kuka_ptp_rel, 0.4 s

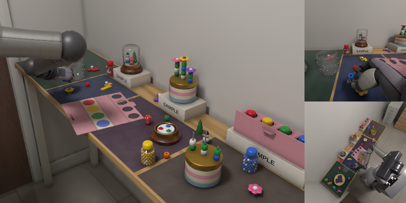R joints 84 4 56 119 5 75 -8, 349 195 58, 13 72 -68, 99 -17 0, 4, tips 13 28 104, 13 52 105, 6 38 53, -8 35 48. Torso joints 799. Base. Camera 257 -1094 609, 30 83 -47, 94 -34 1

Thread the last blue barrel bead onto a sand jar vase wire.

PTP_REL {A1 3.44, A2 13.70, A3 -1.73, A4 9.39, A5 0.45, A6 6.54, A7 3.63}
GRIP(0.0)
SET_ring({ring_x 0.0, ring_y 1.0, ring_z -1.2})
